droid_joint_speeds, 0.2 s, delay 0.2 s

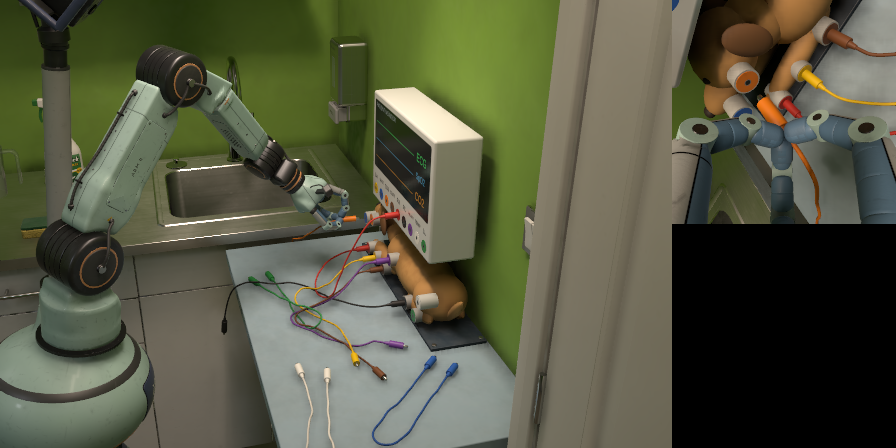R joints -36 26 108 -93 29 -64, 551 277 126, 72 -1 -69, -69 -1 -72, 2, tips 0 -9 131, 10 3 133, -7 2 133. Torso joints 282. Camera 130 -1302 887, 23 88 -43, 97 -25 -1

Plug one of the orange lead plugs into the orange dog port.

[0.03, 0.05, -0.06, 0.00, -0.02, -0.02, 1.00, 0.000, 0.000, 0.000, 0.000, 0.000, 0.000, 0.000, 0.000, 0.000, 0.000]
